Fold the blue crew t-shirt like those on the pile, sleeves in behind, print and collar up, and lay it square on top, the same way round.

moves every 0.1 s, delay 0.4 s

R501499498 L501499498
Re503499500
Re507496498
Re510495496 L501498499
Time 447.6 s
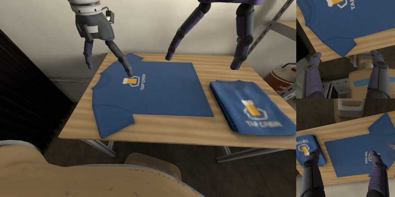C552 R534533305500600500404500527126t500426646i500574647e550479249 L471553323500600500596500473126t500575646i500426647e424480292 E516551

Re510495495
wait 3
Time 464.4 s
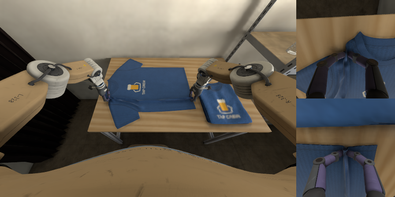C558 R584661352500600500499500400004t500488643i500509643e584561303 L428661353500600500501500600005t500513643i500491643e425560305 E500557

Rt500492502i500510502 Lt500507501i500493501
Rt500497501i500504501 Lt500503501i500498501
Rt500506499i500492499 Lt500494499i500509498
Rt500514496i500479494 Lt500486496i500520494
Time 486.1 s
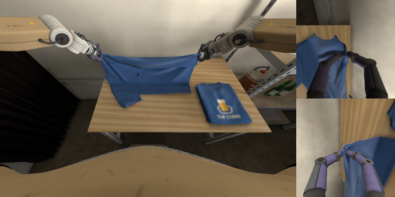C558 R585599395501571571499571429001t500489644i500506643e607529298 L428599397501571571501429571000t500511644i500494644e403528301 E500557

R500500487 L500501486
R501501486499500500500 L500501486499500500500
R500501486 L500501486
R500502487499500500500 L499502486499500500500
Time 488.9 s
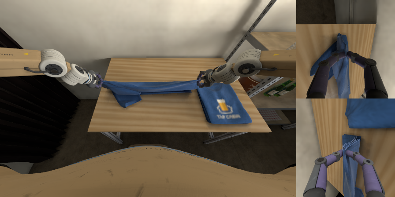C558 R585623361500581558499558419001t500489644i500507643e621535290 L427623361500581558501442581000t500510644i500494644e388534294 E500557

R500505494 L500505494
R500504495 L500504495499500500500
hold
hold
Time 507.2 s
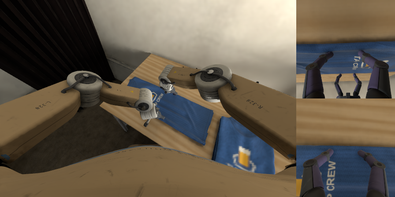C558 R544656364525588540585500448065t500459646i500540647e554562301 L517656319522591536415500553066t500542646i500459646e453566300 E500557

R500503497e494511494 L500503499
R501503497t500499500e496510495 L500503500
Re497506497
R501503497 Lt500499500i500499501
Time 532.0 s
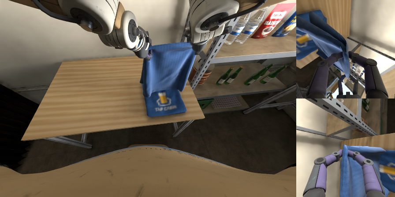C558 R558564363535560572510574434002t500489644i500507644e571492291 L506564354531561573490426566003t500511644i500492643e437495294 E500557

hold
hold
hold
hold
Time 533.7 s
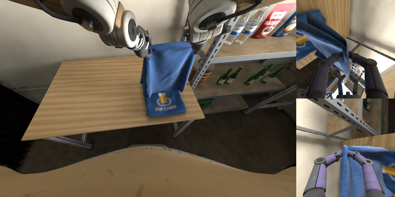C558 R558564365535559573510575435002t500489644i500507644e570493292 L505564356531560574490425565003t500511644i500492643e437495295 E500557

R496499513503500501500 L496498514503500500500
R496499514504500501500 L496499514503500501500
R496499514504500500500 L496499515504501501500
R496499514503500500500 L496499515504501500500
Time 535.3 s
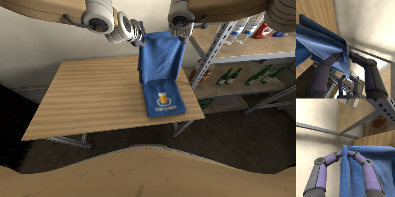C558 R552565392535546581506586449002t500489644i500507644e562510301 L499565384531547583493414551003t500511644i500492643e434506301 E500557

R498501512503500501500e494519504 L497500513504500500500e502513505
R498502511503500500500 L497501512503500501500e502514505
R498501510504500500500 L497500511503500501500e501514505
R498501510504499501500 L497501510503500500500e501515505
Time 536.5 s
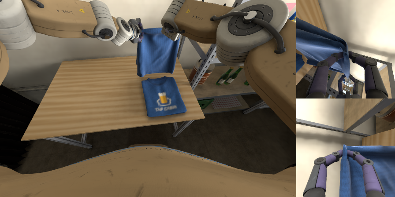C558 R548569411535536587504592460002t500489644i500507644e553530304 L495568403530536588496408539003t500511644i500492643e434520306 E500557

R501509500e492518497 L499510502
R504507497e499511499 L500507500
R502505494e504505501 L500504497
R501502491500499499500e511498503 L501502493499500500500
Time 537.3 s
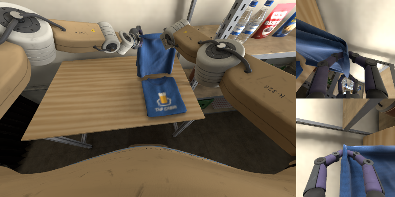C558 R547578416535532588503594465002t500489644i500507644e547544302 L495578408530532590496406535003t500511644i500492643e436531308 E500557

R503500482495500499500 L502501485495500500500
R503500483495500500500 L502500485495500500500
R503501484495501500500 L502500485496500499500
R503501486496501500500 L502501487496500499500
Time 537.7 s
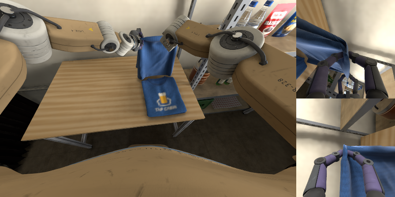C558 R548580412535535587504592461002t500489644i500507644e555539305 L495579404530536588495408539003t500511644i500492643e434529308 E500557

R502502487496500500500 L501502488496500500500
R503502487496500499500 L501501488497500500500
R503501487497500499500 L502501488497500500500
R502501487497500500500 L502501488497500500500
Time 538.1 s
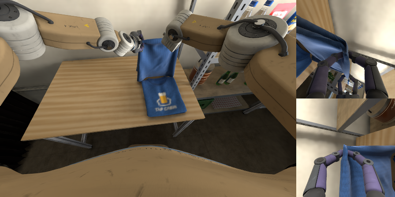C558 R549580406535541584505589455002t500489644i500507644e560535306 L496580398531542586494411545003t500511644i500492643e432526307 E500557

R502501488497501500500 L502501488497501500500
R502501488497501500500 L501501489498501499500
R502501488497500499500 L501501490498500499500
R502500489 L501501490497500500500
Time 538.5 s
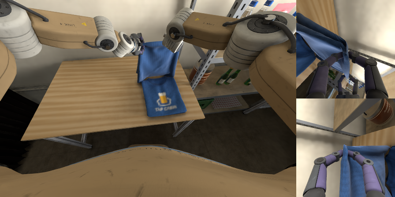C558 R549582401535545582506587450002t500489644i500507644e563533307 L496582393531546583494414550003t500511644i500492643e430525307 E500557

R502500490498500500500 L502500490
R502501490 L502500490498500500500
R502501490498500500500 L501501491
R502500491498501500500 L501500492498500500500
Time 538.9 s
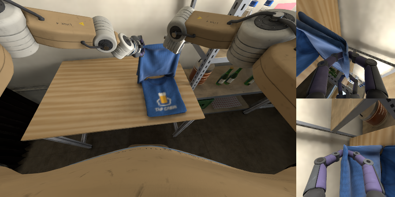C558 R550583397535548580506584447002t500489644i500507644e566532307 L497583389532549581493416553003t500511644i500492643e429525307 E500557

R502500492 L501500492
R501500494499500499500
L500499497
R500498498
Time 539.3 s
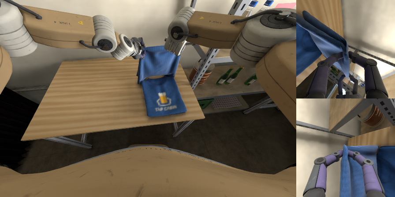C558 R550584393535550579507583445002t500489644i500507644e568532307 L498584386532551580493417556003t500511644i500492643e429524307 E500557

hold
hold
hold
L500498498
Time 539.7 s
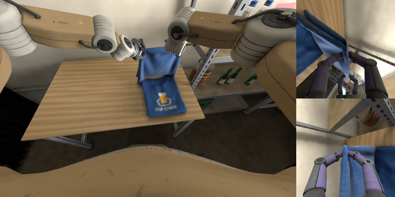C558 R551585391536551578507582443002t500489644i500507644e568532307 L498584384532552579493418557003t500511644i500492643e428524307 E500557

R501498497
L500498498
hold
L500498498
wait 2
R501499497 L501498498
R503499496 L502499497
R505499496 L504499496
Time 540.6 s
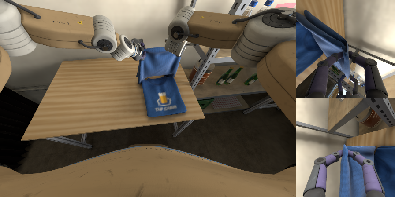C558 R551585391536551578507582443002t500489644i500507644e568532307 L498584383532552579493418557003t500511644i500492643e428524307 E500557

R505499495 L505499495499500500500
R505499494499500500500 L505499495
R505499494 L505499494
R505500493499501500500 L505500493499500499500e505499500
R505500492499501500500 L505501492
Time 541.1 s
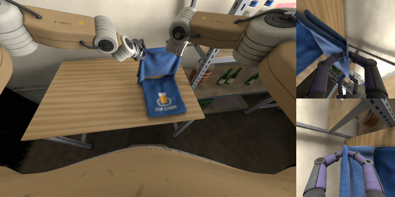C558 R552585390536551578507582443002t500489644i500507644e569532307 L499585383532552579493418557003t500511644i500492643e429524307 E500557

R505501491498500500500 L504501491499500500500
R505502490 L504502490498500500500
R504503489498500500500e502499501 L504502490498500500500
R503504487e500496500 L503504488498500500500
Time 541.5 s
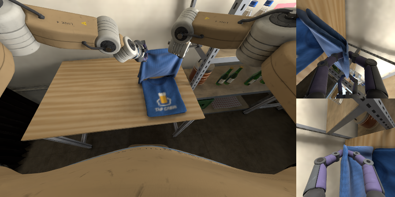C558 R554586388536552577507581442001t500489644i500507644e571532307 L502585381532553578493419558003t500511644i500492643e431524307 E500557

R503506485498500500500e500495500 L502508486498500500500
R503510484496500499500e499498500 L502511484497500500500
R503513482496501499500e497500500 L503513482496500500500
R503515481496501500500e497498500 L503514482496500499500
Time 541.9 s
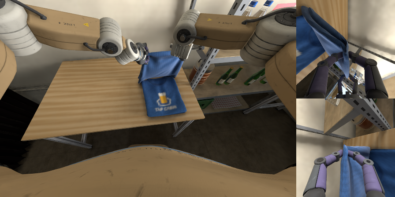C558 R556587385536554576507580440001t500489644i500507644e574531307 L503587377532555577493421560003t500511644i500492643e432523307 E500557

R503515481496500500500e498497500 L503515481497500499500
R502515481496500499500e495498500 L502515481497500500500
R502515482497500499500i500471482e494499500 L502515482497500500500i500529483
R501514482497500499500e494500500 L502515482497500500500
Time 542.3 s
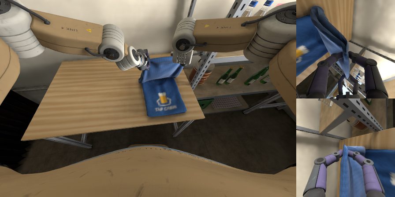C558 R557592379537557574508577437002t500489644i500507644e574530307 L504592371532558575492423564003t500511644i500492643e432525307 E500557

R501514482497501500500e494501500 L501514483497500500500
R501515482497501500500e493498499 L501515483497500500500
R501515483497500500500e492500500 L501515483497500499500
R501514484497500499500e491501500 L501514483
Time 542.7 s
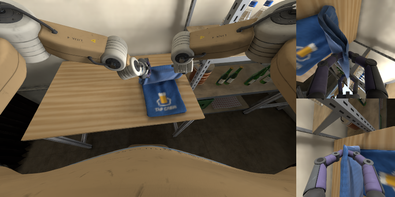C558 R559601371537560571509574433002t500489644i500507644e573528307 L506600363533562571492427567003t500511644i500492644e433528308 E500557

R501514484e489499499 L501514484498500500500i500529482
R500514484498500500500e489500499 L501514485498500500500
R501512485498500500500e490500499 L501513485498500500500
R501512486498501500500e492504500 L501512486498500500500
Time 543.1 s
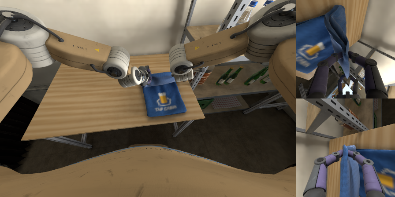C558 R559608364537563568509571430002t500489644i500507644e570528307 L506607356533565569491430570003t500511644i500492644e434532308 E500557

R500511487498500500500e495508501 L500512487
R500511488498500500500e497509501 L500511488499500500500
R501510489 L500510489
R501508490499500499500 L500508490499500499500
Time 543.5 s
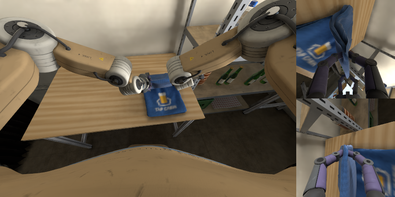C558 R560614357538564567509569428002t500489644i500507644e565528307 L507614350533566567491432572003t500511644i500492644e435536309 E500557

R500504493 L500504493
hold
R499499498
hold
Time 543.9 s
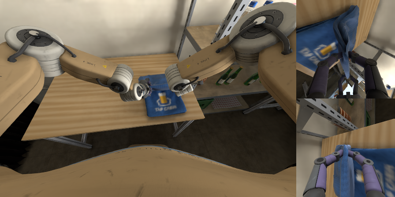C558 R560620353538566565509567427002t500489644i500507644e564531307 L507620345533567566491433573003t500511644i500492644e436540309 E500557

hold
hold
hold
R500499499
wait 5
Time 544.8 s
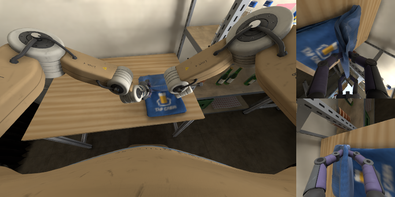C558 R560621352538566565509567426002t500489644i500507644e563532307 L507620345534568566490433574003t500511644i500492644e436541309 E500557

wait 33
R500501495 L500502495
R500505492499500500500 L500505491
R500507490 L501507489499500500500
R501508488 L501508488
R501509487499500500500e492505500 L501509487499500500500
R501510487e489503499 L501510486499500500500
R500510486499500500500e490504498 L500511485499500500500
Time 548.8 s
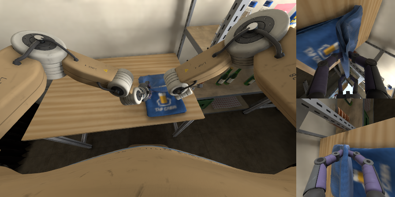C558 R560623350538567564509566426002t500489644i500507644e563533307 L507622342534568565490433574003t500511644i500492644e436542309 E500557

R500511485e495510499 L500511485499500500500
R501512485499500500500e498512500 L501512486499500500500
R501513484499500500500 L502512485499500500500
R501512485499500499500 L501512485
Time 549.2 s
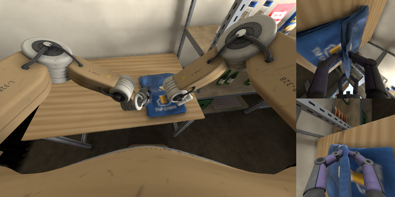C558 R560627345538567564509566425002t500489644i500507644e560535307 L507627337534569564491435575003t500511644i500492644e438546308 E500557

R501512485499500499500 L500513485499500500500
R501513485 L500513485
R501512485499500500500 L501512485
R501512486 L502512486499500499500
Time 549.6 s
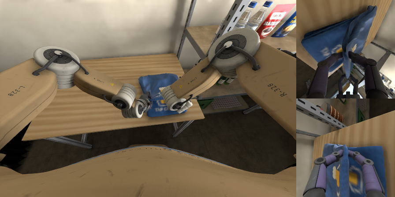C558 R560634339538568563509564424002t500489644i500507644e557541306 L508633331534570563490436576003t500511644i500492644e440551307 E500557

R501512486 L501512486
R500511488 L500510488
R500510489499500500500 L500509489
R501509490 L501509490499500500500
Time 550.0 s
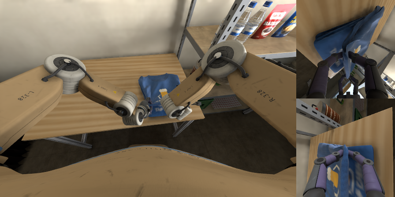C558 R561640333538569562510563423002t500489644i500507644e555547305 L508640326534570563490436577003t500511644i500492644e442556306 E500557

R501507491 L501508491
R500507492 L501507492
R500506493499500500500 L500506493
R500506493 L500506493499500500500
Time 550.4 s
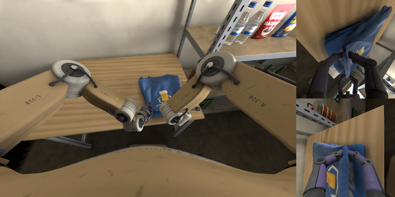C558 R561645329538569561510563423002t500489644i500507644e553552304 L508644322534570562490437577003t500511644i500492644e443560305 E500557

R501505494 L501505494
R501503495 L500504495
R500502495 L500502496
R500501497 L500501497
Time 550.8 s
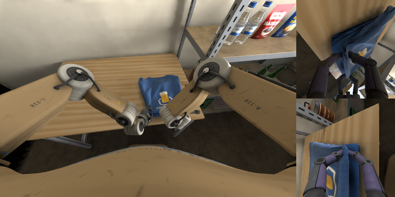C558 R561649326538570560510562422002t500489644i500507644e553556303 L508649318534571562490438577003t500511644i500492644e445563304 E500557

R500500498
hold
hold
Rt500521489
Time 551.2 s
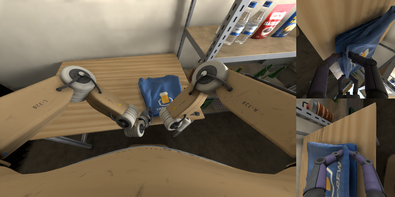C558 R561651325538570560510562422002t500489644i500508644e552558302 L509650317534571561490438578003t500511644i500492644e446564303 E500557

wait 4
R500501499 L500500499
R501502499 L500502499
R501502499 L501502499
R501502499t500519491i500473484 L501502499t500481491i500527484
Rt500515493i500478488 L500501499t500484493i500523488
Rt500514494i500480490 Lt500486494i500521489
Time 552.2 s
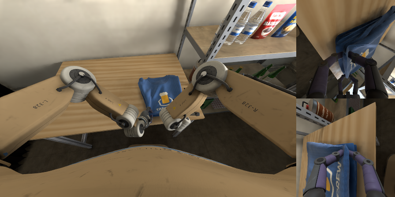C558 R561651325538570560510562422002t500489644i500508644e552559302 L509651317534571561490438578003t500511644i500492644e446564303 E500557

R500500499t500509496i500486493 L500499499t500490496i500515493
R500499499t500499500i500501499 L500498499t500501500i500500499
R500498498t500491502i500512502 Lt500509502i500489502
Ri500513502 L500498499i500489502
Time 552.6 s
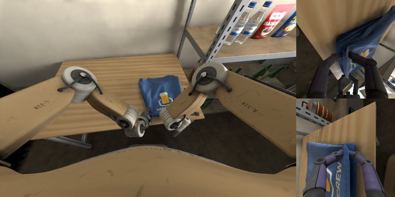C558 R562652325538570560510562422002t500489644i500508644e552559302 L509652317534571561490438578003t500511644i500491645e447564303 E500557

Rt500487502i500520503 L499498498t500513501i500482502
R501498498t500491500i500521503 L499498498i500480502
Rt500496500i500522503 Lt500504500i500480502
Ri500520503 Li500482502
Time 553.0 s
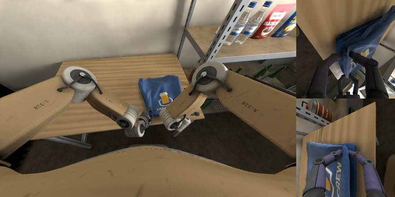C558 R562651325538570560510562422011t500483645i500510644e552559302 L509651317534571561490438578012t500517646i500489645e446564303 E500557

Ri500519503 Li500484503
Rt500497500i500519502 Lt500503500i500481503
Ri500508501 Li500483502
Rt500494500i500498500 Lt500506500i500480502
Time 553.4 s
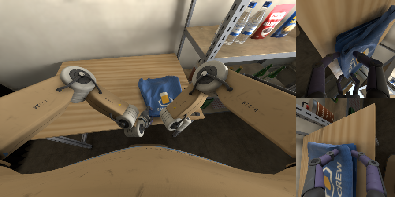C558 R562651325538570560510562422031t500473646i500522645e553558303 L509651317534571561490438578032t500527646i500479644e446564304 E500557

Ri500494500 L500499500i500490501
R500497498t500493500i500498500 L500497498t500507500i500502500
R501497498t500495500 L499497498i500507500
Rt500494500i500504500 Lt500507500i500503500
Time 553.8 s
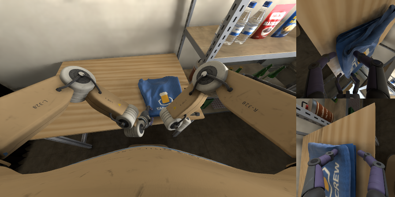C558 R562651325538570560510562422052t500471646i500539647e553559302 L509651317534572561490439578050t500529646i500463647e446564303 E500557

R501497499t500495500 L499497499
R502497499i500504500 L498497498
R507496499 L494496497
R512495499t500499500 L489495496t500501500i500499500
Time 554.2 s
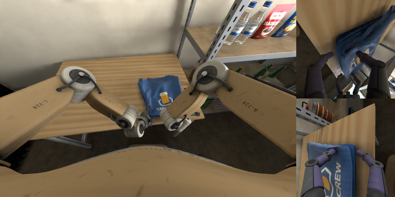C558 R562651324538570560510562422055t500464646i500536647e553558302 L509651316534572561490438578059t500536646i500461647e446564303 E500557

R518494500499500500500 L483493496
R523492501t500499500e523492508 L479492495t500501500i500498500
R522490502e525493507 L478491495t500501500e489487506
R519490501e523492506 L479491496e489487505
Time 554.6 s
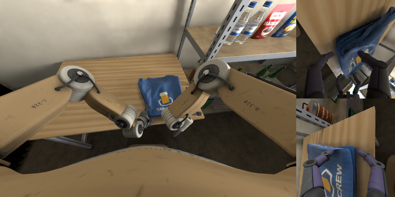C558 R564650324538570560510562422063t500460646i500540647e554558303 L507650316534572561490438578063t500540646i500461647e445564304 E500557

R515489500499499502500 L483489497498499502500e479500500
R510489499497497505500 L486489498496497505500e472519496
R507486502496496506500 L486488500495496506500e477526491
R507486504495496506500e545474501 L486486502496496506500e488522492
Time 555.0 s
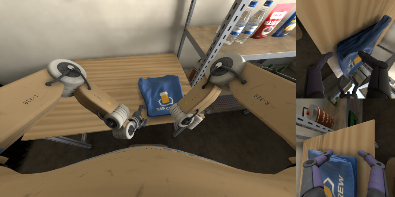C558 R573646325538571560510561421065t500459646i500540647e562554305 L498646314534571561490438578065t500541646i500459647e439560306 E500557

R507486504495496506500e555477496 L486485505496496506500e502505498
R506484506496496507500e559479490 L487484506496496506500e512484507
R506482508496496507500e560480484 L488483507497496506500e516468512
R505482509495496506500e556484479 L487483509496496507500e512463511
